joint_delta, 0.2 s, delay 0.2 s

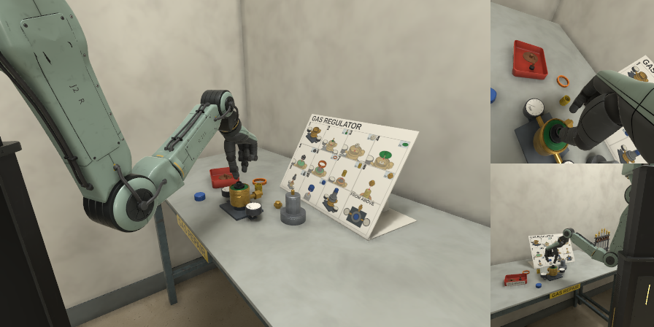R joints -60 8 111 2 -81 -2, 324 477 931, 1 2 -100, 46 89 2, 19, tips 20 30 149, 20 84 150, 9 52 80, -13 50 73. Torso joints 708. Base. Camera 365 -385 1235, -3 95 -31, 100 1 -6

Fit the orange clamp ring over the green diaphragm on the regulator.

R478621343486531519525t500482500i500517500m499501509r500498506 B500500500
